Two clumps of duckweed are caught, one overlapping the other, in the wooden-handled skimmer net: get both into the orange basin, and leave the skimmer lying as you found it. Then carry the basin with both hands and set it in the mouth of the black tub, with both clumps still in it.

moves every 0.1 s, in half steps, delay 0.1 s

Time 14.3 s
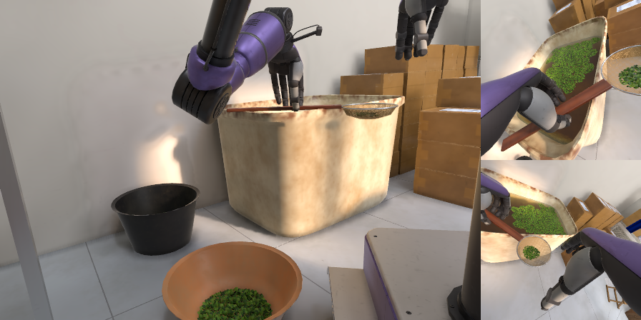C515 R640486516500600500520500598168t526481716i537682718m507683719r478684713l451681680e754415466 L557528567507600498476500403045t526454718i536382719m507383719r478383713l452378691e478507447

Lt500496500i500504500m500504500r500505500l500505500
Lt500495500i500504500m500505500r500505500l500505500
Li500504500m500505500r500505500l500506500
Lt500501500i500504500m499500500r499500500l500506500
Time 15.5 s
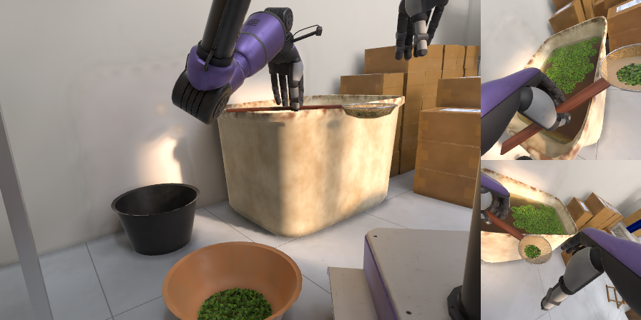C515 R640486516500600500520500598168t526481716i537682718m507683719r478684713l451681680e754415466 L557528567507600498476500403034t527448717i536388720m507389719r478390713l451390691e477507447

Lt501472492r501504499
L500496500
hold
hold
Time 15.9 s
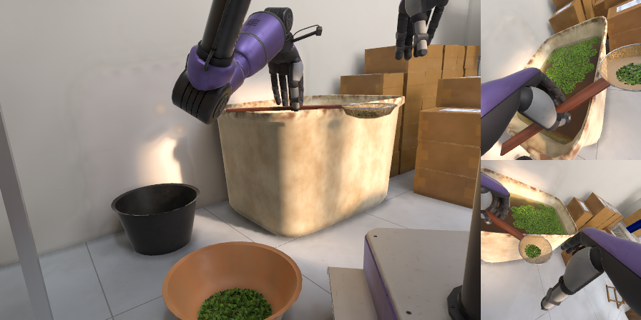C515 R640486516500600500520500598168t526481716i537682718m507683719r478684713l451681680e754415466 L557528567507600498476500403034t527448717i536388719m507389719r478390713l451390691e478507447

hold
L499488497
L499478497
L498460499
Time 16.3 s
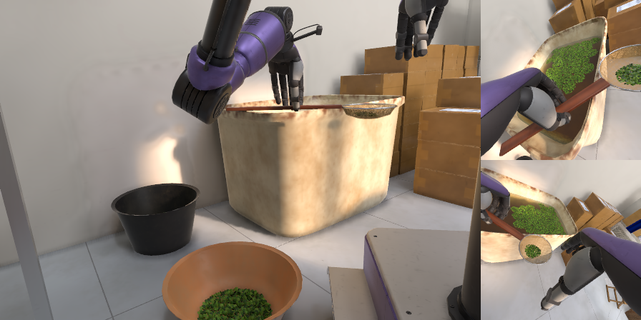C515 R640486516500600500520500598168t526481716i537682718m507683719r478684713l451681680e754415466 L557526567507600498476500403034t528448717i536388719m507389719r478391713l451390691e478507448

L498446499
L492434497500502500500
L484430492500506500500e503480533
L463436483498512499500
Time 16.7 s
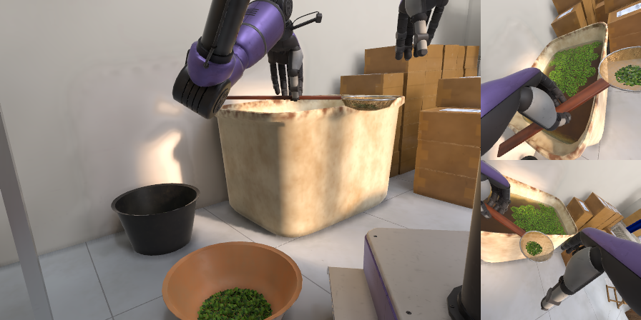C515 R640486516500600500520500598168t526482716i537682718m507683719r478684713l451681680e754415466 L555514567507600499474501403034t528448717i536388719m507389719r478391713l451390691e477503452

L444448473498516499500t499472492i500516495
L420458465498522499500
L407468459497528498500
L400482456497530498500
